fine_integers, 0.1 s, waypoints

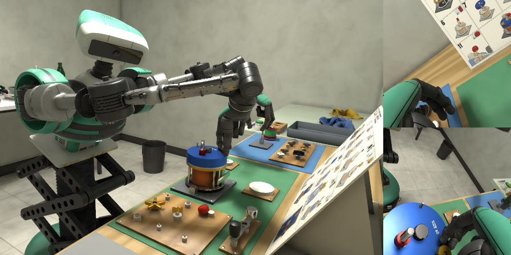R 632 -10 115, 0 -1 -100, -60 80 0, 23, tips 15 27 124, 24 65 125, 6 66 125, -10 40 66, -22 39 60. L 637 235 132, 0 0 -100, -100 -9 0, 29, tips 15 -24 124, 24 -69 125, 6 -69 125, -10 -40 66, -22 -40 59. Base. Camera 923 -683 356, -49 83 -25, 85 52 5
63230,-1038,11480,9970,-29739,81,2298,1543,2736,12448,2356,6518,12546,596,6550,12494,-978,4041,6564,-2150,3922,5958,63660,23496,13175,-23142,21222,-8,2922,1487,-2447,12416,2370,-6872,12497,650,-6865,12502,-1014,-4015,6628,-2185,-3954,5922,0,0,0

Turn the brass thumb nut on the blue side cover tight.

63274,-1123,11499,9705,-29840,114,1657,1554,2669,12514,2357,6012,12546,597,5730,12491,-982,4040,6474,-2133,3895,5922,63640,23548,13192,-23141,21222,-7,2934,1507,-2387,12492,2370,-6878,12495,598,-6907,12585,-1024,-4032,6543,-2159,-3964,5942,-63,3,4
